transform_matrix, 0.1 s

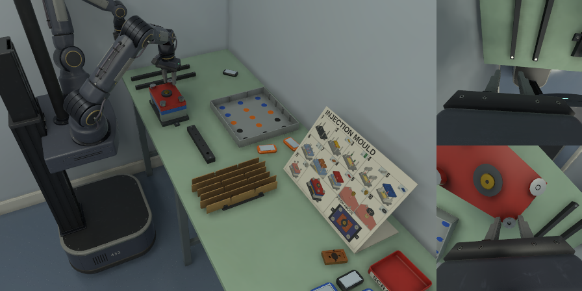R 468 57 113, 0 0 -100, -65 76 0, 37. L 332 328 156, 0 0 -100, 1 -100 0, 37. Base. Camera 66 -1402 1058, 30 68 -67, 91 -41 0
right matrix: -0.762 -0.648 0.002 0.468 -0.648 0.762 -0.001 0.057 -0.001 -0.002 -1.000 0.113; gripper: 0.037
left matrix: 1.000 0.006 -0.004 0.332 0.006 -1.000 -0.001 0.328 -0.004 0.001 -1.000 0.156; gripper: 0.037
base: 0.000 0.000 0.000

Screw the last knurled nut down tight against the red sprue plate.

right matrix: -0.731 -0.683 0.003 0.468 -0.683 0.731 -0.001 0.058 -0.002 -0.003 -1.000 0.113; gripper: 0.000
left matrix: 1.000 0.007 -0.004 0.332 0.007 -1.000 0.000 0.328 -0.004 0.000 -1.000 0.156
